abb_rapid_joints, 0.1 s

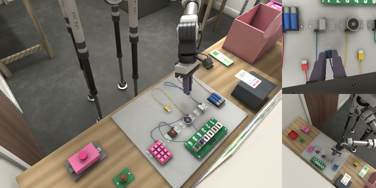R joints -88 81 93 131 113 75 -69, 661 128 62, 39 -4 -92, 38 -90 20, 14. Torso joints 637. Base. Camera 982 -265 632, -53 30 -79, 47 88 2
MoveAbsJ [-88.5,80.5,93.3,130.9,113.2,75.0,-68.6], vmax, fine, tool0;
g_MoveTo 13.9;
Set_torso [636.8];
Set_base [0.0,0.0,0.0];

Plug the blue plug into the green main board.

MoveAbsJ [-84.7,79.9,89.1,124.5,104.3,77.4,-72.0], vmax, fine, tool0;
g_MoveTo 0.0;
